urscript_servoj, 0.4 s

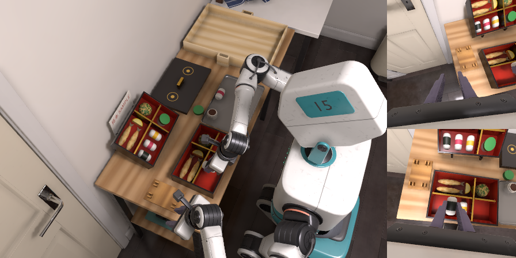R joints 103 3 -88 106 -96 94 105, 390 55 97, 34 -2 -94, -3 -100 1, 28. L joints 137 81 -118 137 -95 78 51, 413 297 139, 50 -5 -87, -10 -99 0, 40. Torso joints 271. Camera 168 577 1294, 25 -46 -85, -90 -43 -3
servoj([1.7925, 0.0484, -1.5445, 1.8526, -1.6795, 1.6422, 1.8281]) # right
rq_move(199) # right
servoj([2.3901, 1.4094, -2.0568, 2.3945, -1.6514, 1.3666, 0.8860]) # left
rq_move(176) # left
set_torso([0.271])

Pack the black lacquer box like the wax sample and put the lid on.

servoj([1.7811, -0.0947, -1.5575, 1.7270, -1.6998, 1.6268, 1.8399]) # right
servoj([2.3898, 1.4114, -2.0568, 2.3946, -1.6510, 1.3652, 0.8839]) # left
